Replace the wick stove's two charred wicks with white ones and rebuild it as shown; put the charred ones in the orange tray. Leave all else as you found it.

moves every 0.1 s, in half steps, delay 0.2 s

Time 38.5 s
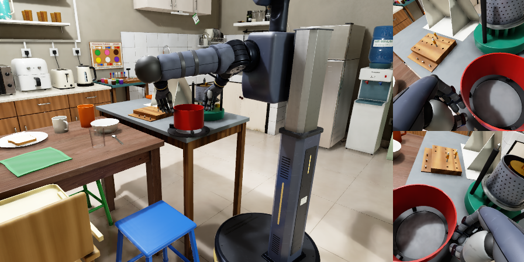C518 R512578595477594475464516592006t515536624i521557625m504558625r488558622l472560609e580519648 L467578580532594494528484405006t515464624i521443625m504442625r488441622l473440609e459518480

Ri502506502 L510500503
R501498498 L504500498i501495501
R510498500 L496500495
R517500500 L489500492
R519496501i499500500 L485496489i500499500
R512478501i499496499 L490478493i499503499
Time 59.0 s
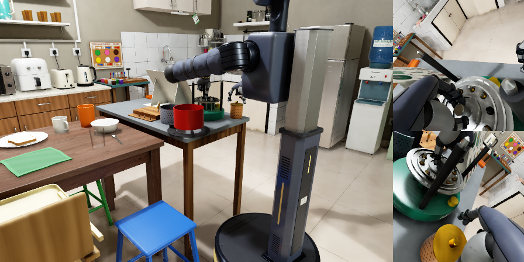C518 R564578658499600501425498566095t515492624i524602625m506601626r490541564l478539558e662513653 L514574657500600499511499401016t515470626i524438626m506438626r490460566l478461560e473530565

R529454521500506500500 Lt502481493i499507497m499506496r500500497l501500497
R529454521500508500500l500500501 Lt502481493i499509497m499508496
R529454521498508499500 Lt502482494r500500497l501499497
R529456521498508499500 L500498500i498510497r500500497
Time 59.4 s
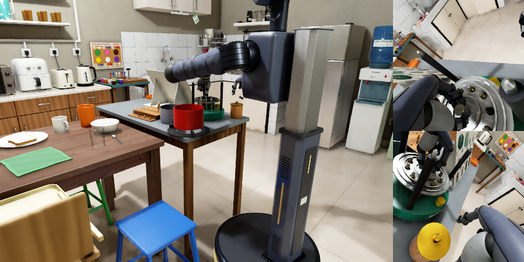C518 R570569662499600501428499570092t515492624i523597627m506601626r490541566l479539559e669510649 L514574657500600499511499401014t515467624i524437626m506439625r490460564l479461558e473530565

R527458520501506498500 L500486500l501499498
R526460519501506498500 L500474500r500500497l500500498
R522466514500506500500 L501464498
R519474511500504500500 L501458498r500499497l500500498
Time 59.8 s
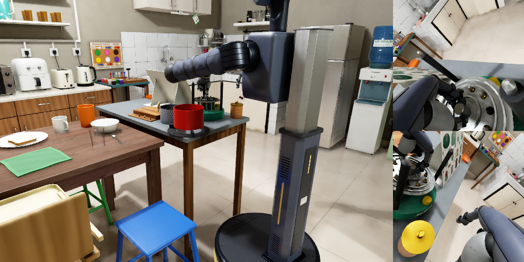C518 R576559666500600501432499573092t515492624i523597627m506601626r490541566l479539560e675507645 L514572657500600499511499401013t515467624i524437626m506439625r490460561l479460555e473528565

R513480509498504499500 L500446500
R507486508 L500434500e497464508
R503492502 L500420500r500499498l500499498e495452506
L500412500
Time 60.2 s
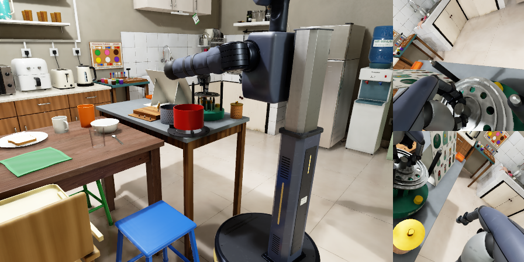C518 R580554669500600500435500576092t515492624i523597627m506601626r490541566l479539560e677507644 L514562657500600499511499401013t515467624i524437626m506439625r490459558l479460553e472523566

R501500498 L500414500
L501426498t501484495i498511496m500507498r499499499l500499499
L500446500
L500464500
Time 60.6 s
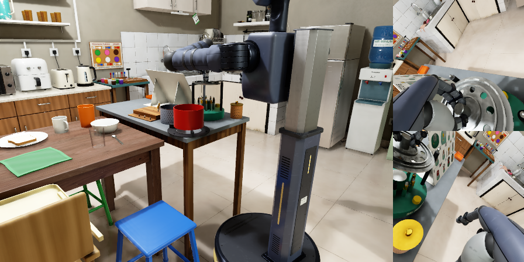C518 R580553669500600500435500576092t515492624i523597627m506601626r490541566l479539560e677507643 L514544657500600499511499401013t515467624i524437626m506439625r490458556l478459551e473513568

L498482499
hold
hold
hold
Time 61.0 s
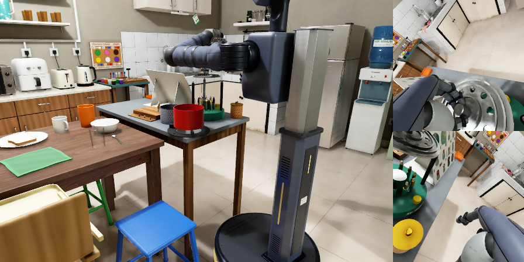C518 R580553669500600500435500576092t515492624i523597627m506601626r490541566l479539560e677507643 L514537657500600499511499401013t515467624i524438625m506440625r490458556l478458551e473511568

R485494497500496500500t500508500i500499498m500492499 L481498491502498501500
R468490494500494500500t500512500i500496498m500489499 L460494480502492501500
R447486488500490497500t500511500m500488500 L434490469500488500500e468494462
R432482485498486496500t500510499i500492499m500487500e439480540 L417490461500484500500e461492449
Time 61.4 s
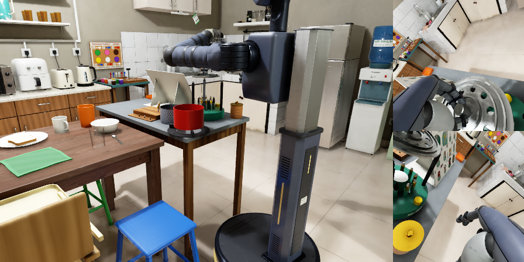C518 R575552668500600500432500574077t515501625i523593626m506593625r490541566l479539560e674506646 L509536654500600500515500401013t515467624i524438625m506440625r490458556l478458551e471511566

R422478485498484496500t500511500i500488500m500488500 L407488457500482500500
R420476484498484496500t500512500i500487500m500488500 L407490457499482502500
R419476483497484498500t500512500i500488500m500488500 L407494457500484503500
R419476483498484499500t500510500i500488500m500488500 L407500457500484503500
